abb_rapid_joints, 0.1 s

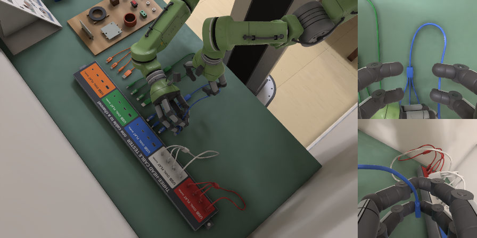R joints -1 -14 36 54 109 -76 -23, 529 36 73, 40 91 -13, 79 -28 54, 0, tips 19 -3 144, 18 6 145, -18 8 146, -18 -8 146. L joints -33 -29 68 73 124 143 58, 378 5 91, 1 -2 -100, 15 99 -2, 32, tips 18 24 130, 18 -24 131, -18 -24 131, -18 24 131. Torso joints 732. Base. Camera 829 185 980, -32 -17 -93, -61 79 6
T_ROB_R: MoveAbsJ [-1.0,-13.5,36.0,54.0,109.4,-75.6,-23.5], vmax, fine, tool0;
T_ROB_R: g_MoveTo 0.0;
T_ROB_R: Set_thumb [18.7,-2.6,144.3];
T_ROB_R: Set_index [18.4,5.6,145.5];
T_ROB_R: Set_middle [-18.4,8.1,146.2];
T_ROB_R: Set_ring [-18.4,-8.3,145.7];
T_ROB_L: MoveAbsJ [-32.5,-29.2,68.1,73.0,124.5,143.0,57.9], vmax, fine, tool0;
T_ROB_L: g_MoveTo 32.1;
T_ROB_L: Set_thumb [18.2,24.1,130.5];
T_ROB_L: Set_index [18.4,-24.1,130.6];
T_ROB_L: Set_middle [-18.4,-24.2,130.6];
T_ROB_L: Set_ring [-18.4,24.0,130.6];
Set_torso [731.6];
Set_base [0.0,0.0,0.0];

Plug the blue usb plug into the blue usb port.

T_ROB_R: MoveAbsJ [0.7,-13.8,36.5,54.1,109.3,-77.8,-21.8], vmax, fine, tool0;
T_ROB_R: Set_thumb [18.8,35.3,111.4];
T_ROB_R: Set_index [18.4,-45.4,90.5];
T_ROB_R: Set_middle [-18.4,-45.8,89.3];
T_ROB_R: Set_ring [-18.4,45.7,89.7];
T_ROB_L: MoveAbsJ [-35.4,-25.0,61.4,72.1,127.0,138.8,63.2], vmax, fine, tool0;
T_ROB_L: g_MoveTo 32.0;
T_ROB_L: Set_thumb [18.2,24.4,130.5];
T_ROB_L: Set_index [18.4,-23.9,130.3];
T_ROB_L: Set_middle [-18.4,-25.0,130.8];
T_ROB_L: Set_ring [-18.4,24.0,130.4];
Set_base [0.0,-0.1,0.0];
